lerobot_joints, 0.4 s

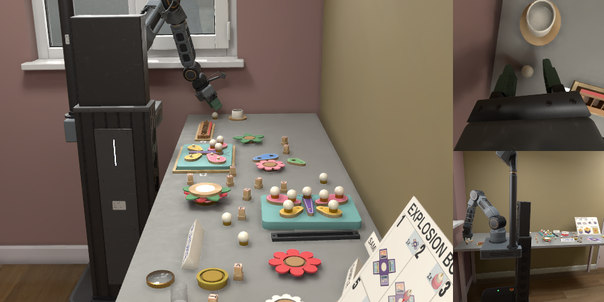R joints 35 38 122 -118 19 -34, 407 -304 66, 22 -50 -84, -91 -41 0, 49. Torso joints 519. Base. Camera -1972 -454 612, 95 4 -30, 4 -100 -2
{"j1.pos": 34.6, "j2.pos": 38.0, "j3.pos": 121.9, "j4.pos": -117.6, "j5.pos": 18.7, "j6.pos": -33.9, "grip.pos": 52, "t1.pos": 518.7, "forward.pos": 0.0, "left.pos": 0.0, "turn_left.pos": 0.0}

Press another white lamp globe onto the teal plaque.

{"j1.pos": 34.1, "j2.pos": 44.8, "j3.pos": 118.0, "j4.pos": -124.3, "j5.pos": 20.3, "j6.pos": -26.5, "grip.pos": 52, "t1.pos": 518.8, "forward.pos": 0.0, "left.pos": 0.0, "turn_left.pos": 0.0}
